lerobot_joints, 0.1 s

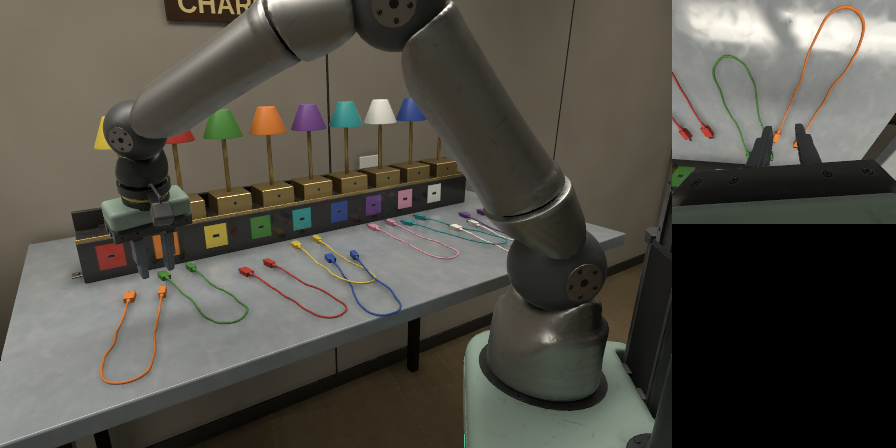R joints -26 29 -24 91 -1 53 42, 619 35 101, 18 -20 -96, 59 80 -6, 29. Torso joints 384. Base. Camera 178 584 377, 24 -92 -32, -97 -25 -3
{"j1.pos": -25.9, "j2.pos": 29.3, "j3.pos": -24.1, "j4.pos": 90.8, "j5.pos": -1.2, "j6.pos": 52.5, "j7.pos": 42.2, "grip.pos": 26, "t1.pos": 383.8, "forward.pos": 0.0, "left.pos": 0.0, "turn_left.pos": 0.0}

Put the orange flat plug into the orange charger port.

{"j1.pos": -25.1, "j2.pos": 35.7, "j3.pos": -26.5, "j4.pos": 84.8, "j5.pos": -0.6, "j6.pos": 51.6, "j7.pos": 49.0, "grip.pos": 26, "t1.pos": 383.8, "forward.pos": -0.2, "left.pos": -0.2, "turn_left.pos": 0.0}
